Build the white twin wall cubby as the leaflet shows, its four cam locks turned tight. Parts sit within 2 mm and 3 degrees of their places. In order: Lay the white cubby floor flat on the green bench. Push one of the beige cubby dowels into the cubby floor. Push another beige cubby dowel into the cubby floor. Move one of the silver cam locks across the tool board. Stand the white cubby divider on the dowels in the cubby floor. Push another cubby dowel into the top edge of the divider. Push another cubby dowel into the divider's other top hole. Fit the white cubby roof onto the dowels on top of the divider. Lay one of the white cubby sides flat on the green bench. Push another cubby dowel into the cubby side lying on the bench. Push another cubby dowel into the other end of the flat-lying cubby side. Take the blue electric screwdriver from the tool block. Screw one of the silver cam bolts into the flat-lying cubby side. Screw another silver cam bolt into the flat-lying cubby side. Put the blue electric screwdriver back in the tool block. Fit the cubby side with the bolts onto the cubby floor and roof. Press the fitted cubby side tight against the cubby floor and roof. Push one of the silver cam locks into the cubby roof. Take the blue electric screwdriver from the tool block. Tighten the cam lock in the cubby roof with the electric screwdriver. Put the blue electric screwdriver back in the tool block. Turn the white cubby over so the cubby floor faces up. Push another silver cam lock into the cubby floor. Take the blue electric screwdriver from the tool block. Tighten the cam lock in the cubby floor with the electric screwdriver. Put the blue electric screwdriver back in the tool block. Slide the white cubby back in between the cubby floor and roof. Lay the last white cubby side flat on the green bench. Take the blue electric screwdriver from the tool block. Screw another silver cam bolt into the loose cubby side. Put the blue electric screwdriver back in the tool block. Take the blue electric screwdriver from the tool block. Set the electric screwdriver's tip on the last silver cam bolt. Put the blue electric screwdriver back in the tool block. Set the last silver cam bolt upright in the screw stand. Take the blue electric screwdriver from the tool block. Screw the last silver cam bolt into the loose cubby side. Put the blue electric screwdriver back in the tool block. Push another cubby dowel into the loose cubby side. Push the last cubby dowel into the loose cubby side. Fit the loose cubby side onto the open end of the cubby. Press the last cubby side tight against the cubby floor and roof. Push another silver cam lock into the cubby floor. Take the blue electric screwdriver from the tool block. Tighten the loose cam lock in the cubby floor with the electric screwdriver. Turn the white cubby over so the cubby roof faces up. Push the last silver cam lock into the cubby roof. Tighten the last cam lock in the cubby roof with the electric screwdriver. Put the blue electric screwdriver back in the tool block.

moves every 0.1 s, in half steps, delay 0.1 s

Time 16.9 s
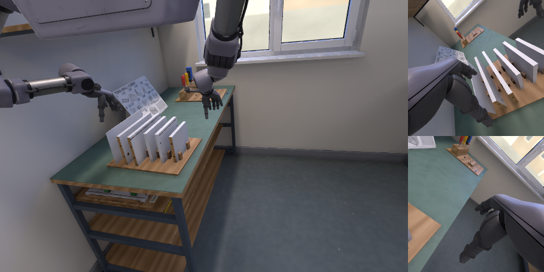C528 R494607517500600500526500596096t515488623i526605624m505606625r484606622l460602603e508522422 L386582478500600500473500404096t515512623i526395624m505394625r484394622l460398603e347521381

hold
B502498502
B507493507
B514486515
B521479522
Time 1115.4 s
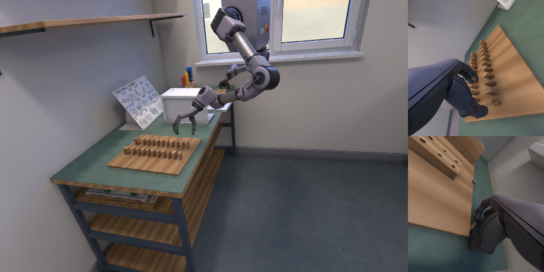C528 R532653759506598518417495556014t515526609i523567610m505543574r489540566l473537559e599578681 L460628509486592463599513495065t515494624i524413625m505413625r486414622l464413609e555562482

R511500500t500501500
R511500500i500498500
R511500500
R511500500
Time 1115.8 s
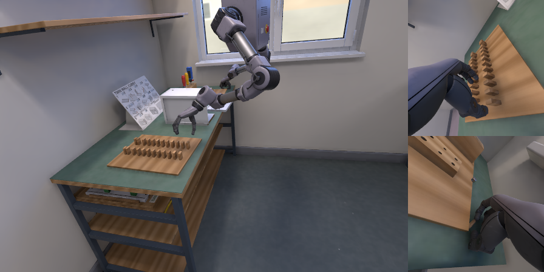C528 R534653760506598518417495556012t516527609i523565610m505543574r489540566l473537559e601577681 L460628509486592463599513495065t515494624i524413625m505413625r486414622l464413609e555562482

R509500499
R509500499
R509500499
R509500499
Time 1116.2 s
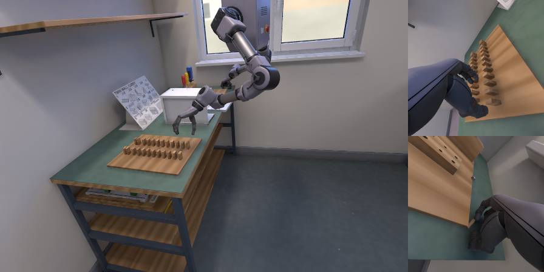C528 R536653759506598518417495556012t516527609i522565610m505543574r489540566l473537559e603576681 L460628509486592463599513495065t515494624i524413625m505413625r486414622l464413609e555562482

R503496499
R496492498
R490488498
R489486500
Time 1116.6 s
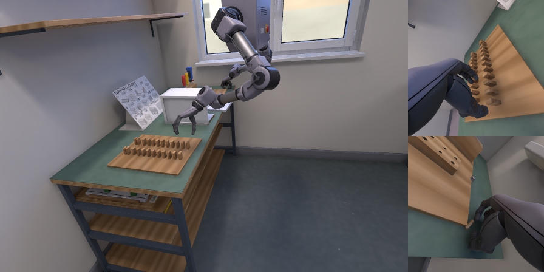C528 R536652759506598518417495556012t516527609i522565610m505543574r489540566l473537559e604576681 L460628509486592463599513495065t515494624i524413625m505413625r486414622l464413609e555562482

R491488501
hold
R498500499
hold
hold
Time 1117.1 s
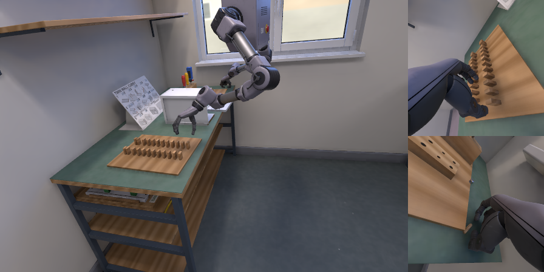C528 R535650759506598518417495556012t516527609i522565610m505543574r489540566l473537559e604576682 L460628508486592463599513495065t515494624i524413625m505413625r486414622l464413609e555562482

hold
R501500498495514502500t500496500i500504500
R502500494491528507500t500493500i501507500
R503498493488534508500t500494500
R503500493489534506500
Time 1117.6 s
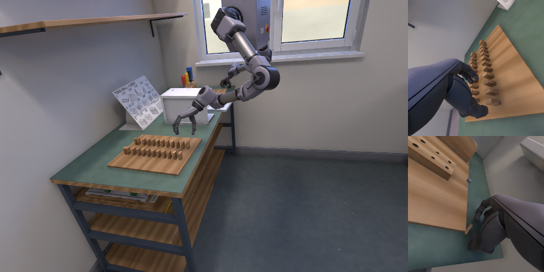C528 R535650758505599513426495567019t516523609i523570610m505543574r489540566l473537559e604576681 L460628509486592463599513495065t515494624i524413625m505413625r486414622l464413609e555562482

R502500494489534506500
R500498494491534507500
R502498494491534507500
R502500494491532507500
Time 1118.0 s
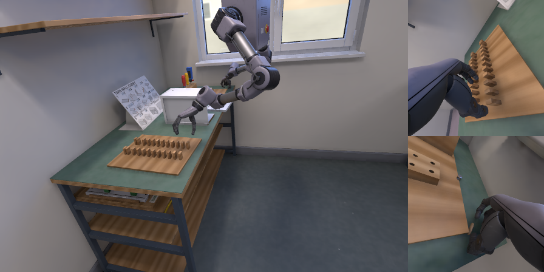C528 R535650757502600504445498584021t515521609i523572610m505543574r489540566l473537559e603578679 L460628509486592463599513495065t515494624i524413625m505413625r486414622l464413609e555562482

R502500496494518504500
R500500500497506501500
R500500500
hold
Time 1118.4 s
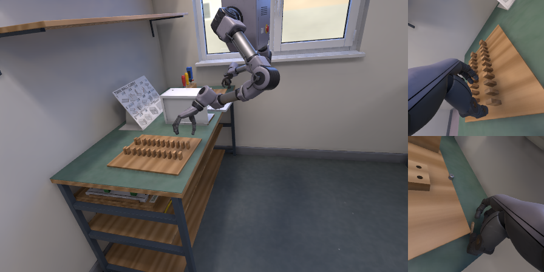C528 R535650756500600500456500590021t515521609i523572610m505543574r489540566l473537559e602578679 L460628509486592463599513495065t515494624i524413625m505413625r486414622l464413609e555562482

R500502500
R500508500
R498514499
R498516499
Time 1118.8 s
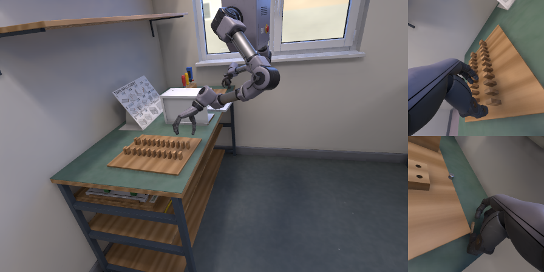C528 R536651756500600500455500590021t515521609i523572610m505543574r489540566l473537559e601579678 L460628509486592463599513495065t515494624i524413625m505413625r486414622l464413609e555562482

R500516500
R500510500
hold
hold
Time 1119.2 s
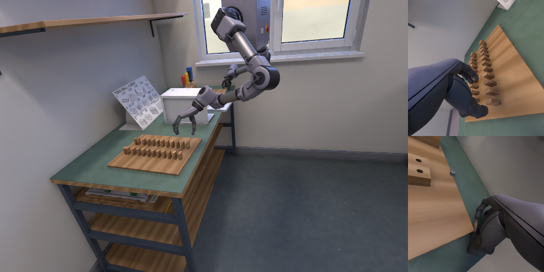C528 R535654756500600500455500590021t515521609i523572610m505543574r489540566l473537559e600580678 L460628509486592463599513495065t515494624i524413625m505413625r486414622l464413609e555562482

hold
Rt500504500i500496500
Rt500505500i500495500
Rt500505500i500495500
Rt500501500i500495500
R500500500t500497500i500497500
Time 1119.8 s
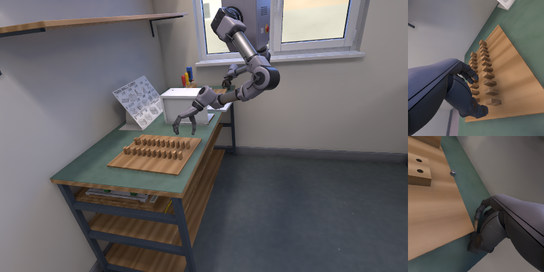C528 R535654756500600500455500590015t515525609i523567610m505543574r489540566l473537559e600580678 L460628508486592463599513495065t515494624i524413625m505413625r486414622l464413609e555562482

Rt501499499i500498499m500500499r500500499
Rt501501499m500500497r500500497l500500498
Rt500504499i500498499
Rm500500497r500500497l500500497
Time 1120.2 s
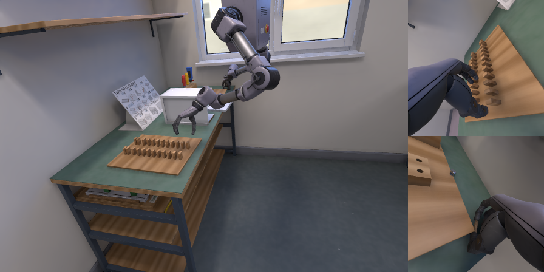C528 R535654756500600500455500590016t516524608i523565609m505544572r489540564l473538558e600580678 L460628509486592463599513495065t515494624i524413625m505413625r486414622l464413609e555562482

Rm500500497r500501498
Rm500500497r500501498l500501498
Rr500501498
Ri500497499l500501499
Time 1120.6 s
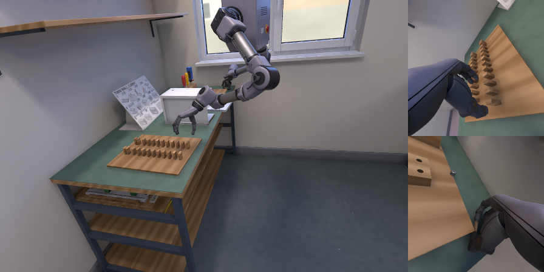C528 R535654756500600500455500590014t515525608i523565610m505544569r489541561l473538556e600580678 L460628509486592463599513495065t515494624i524413625m505413625r486414622l464413609e555562482

hold
hold
R500496500
R500490500
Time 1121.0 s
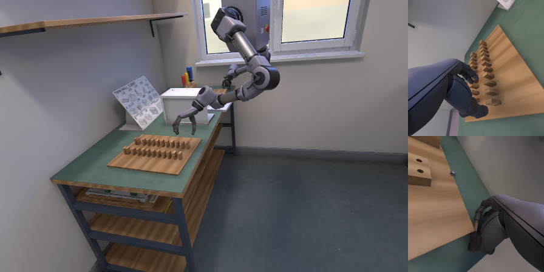C528 R535653756500600500455500590014t515525608i523565609m505544568r488541561l473539555e600580678 L460628508486592463599513495065t515494624i524413625m505413625r486414622l464413609e555562482

R500486500
R500486500
R500486500
R500486500
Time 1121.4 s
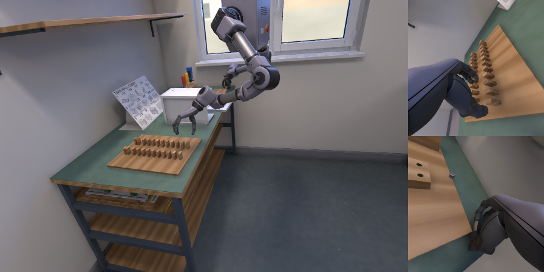C528 R535650756500600500455500590014t515525608i522564609m505544568r488541561l473539555e602578679 L460628509486592463599513495065t515494624i524413625m505413625r486414622l464413609e555562482

hold
R500498500
R500500500
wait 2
R490498492
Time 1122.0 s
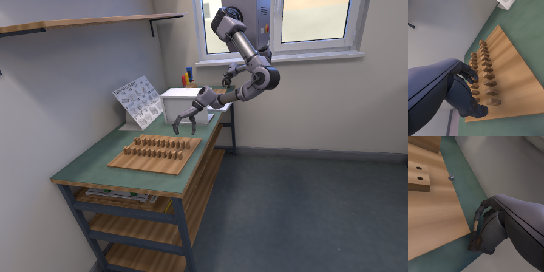C528 R535649756500600500455500590014t515525608i522564609m505544568r488541561l473539555e603578679 L460628509486592463599513495065t515494624i524413625m505413625r486414622l464413609e555562482

R482494482
R478494476
R480494475500498500500
R477494471
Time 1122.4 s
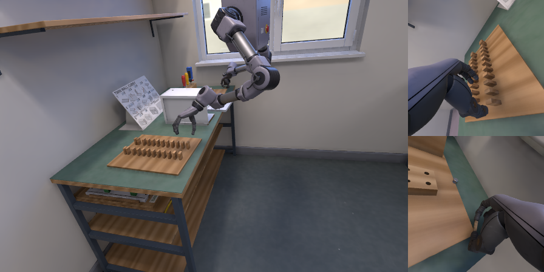C528 R532648752500600500455500589014t515525608i522564609m505544568r488541561l473539555e602580676 L460628508486592463599513495065t515494624i524413625m505413625r486414622l464413609e555562482

R477496467500496500500
R474498459500492500500
R474500453500490500500
R473502450500490500500
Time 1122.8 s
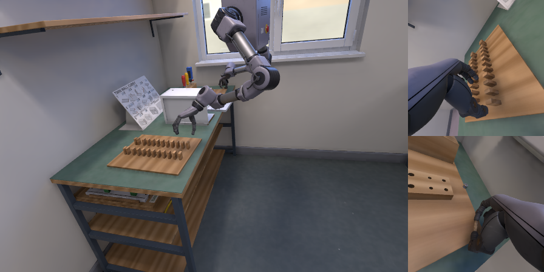C528 R527647744500600500451500587014t515525608i522564609m505544568r488541561l473539555e601583671 L460628509486592463599513495065t515494624i524413625m505413625r486414622l464413609e555562482

R472500447499490502500
R472500447499490502500
R473500450498490499500
R471500449498490499500
